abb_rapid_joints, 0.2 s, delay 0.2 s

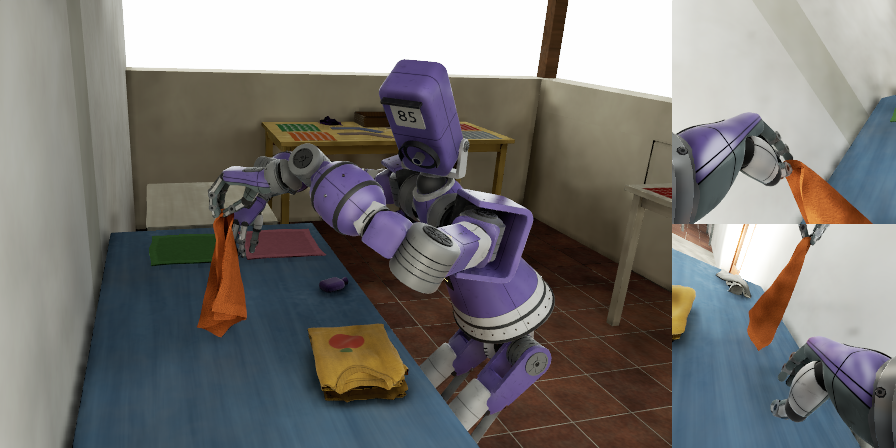R joints 103 64 -62 114 86 -62 2, 518 -180 982, 6 7 -100, 70 71 9, 29, tips 15 25 124, 21 69 125, 4 69 125, -13 69 122. L joints 132 48 -75 108 67 -54 40, 597 71 1171, 43 -25 -87, -75 44 -50, 0, tips 15 -44 123, 22 -58 126, 4 -56 124, -13 -52 122. Torso joints 370. Base. Camera 713 1268 1560, -27 -91 -32, -96 27 5
T_ROB_R: MoveAbsJ [103.0,64.3,-61.8,113.7,86.4,-61.9,2.4], vmax, fine, tool0;
T_ROB_R: g_MoveTo 29.3;
T_ROB_R: Set_thumb [14.9,24.6,124.3];
T_ROB_R: Set_index [21.0,68.7,125.5];
T_ROB_R: Set_middle [4.3,69.1,125.1];
T_ROB_R: Set_ring [-12.7,69.3,121.8];
T_ROB_L: MoveAbsJ [132.0,48.4,-74.7,108.3,67.0,-53.8,39.5], vmax, fine, tool0;
T_ROB_L: g_MoveTo 0.0;
T_ROB_L: Set_thumb [15.4,-43.7,122.6];
T_ROB_L: Set_index [22.5,-58.0,125.5];
T_ROB_L: Set_middle [3.7,-55.6,124.5];
T_ROB_L: Set_ring [-12.8,-52.0,121.8];
Set_torso [369.9];
Set_base [0.0,0.0,0.0];

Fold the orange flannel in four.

T_ROB_R: Set_thumb [14.9,24.7,124.3];
T_ROB_R: Set_index [20.9,68.6,125.5];
T_ROB_L: Set_thumb [18.2,-63.3,113.5];
T_ROB_L: Set_index [20.1,-43.2,119.1];
T_ROB_L: Set_middle [4.2,-50.3,122.0];
T_ROB_L: Set_ring [-12.8,-51.9,121.8];
Set_base [0.0,0.3,0.0];
